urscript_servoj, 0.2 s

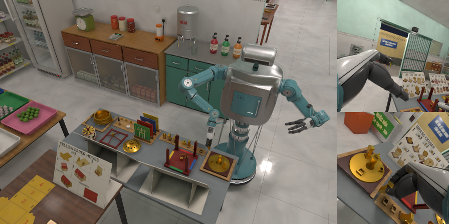R joints 97 37 -126 120 27 -63 105, 457 -144 115, 1 0 -100, 100 10 1, 11, tips 15 33 124, 20 58 126, 4 59 125. L joints -3 44 38 131 97 -53 31, 414 291 430, 32 -86 -39, -90 -14 -41, 96, tips 15 12 123, 21 -106 124, 4 -106 125. Torso joints 314. Base. Camera 1636 136 1404, -68 -35 -64, -45 89 -1
servoj([1.6942, 0.6443, -2.1925, 2.0976, 0.4731, -1.0934, 1.8262]) # right
rq_move(226) # right
set_thumb([0.015, 0.033, 0.124]) # right
set_index([0.020, 0.058, 0.126]) # right
set_middle([0.004, 0.059, 0.125]) # right
servoj([-0.0484, 0.7763, 0.6712, 2.2923, 1.6967, -0.9286, 0.5458]) # left
rq_move(0) # left
set_thumb([0.015, 0.012, 0.123]) # left
set_index([0.021, -0.106, 0.124]) # left
set_middle([0.004, -0.106, 0.125]) # left
set_torso([0.314])
set_base([0.000, 0.000, 0.0000])

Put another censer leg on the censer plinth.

servoj([1.7231, 0.5977, -2.1856, 1.9077, 0.5714, -0.7582, 1.4934]) # right
rq_move(255) # right
set_thumb([0.017, 0.048, 0.119]) # right
set_index([0.020, 0.046, 0.122]) # right
set_middle([0.004, 0.055, 0.123]) # right
servoj([-0.0479, 0.7770, 0.6707, 2.2924, 1.6960, -0.9283, 0.5469]) # left
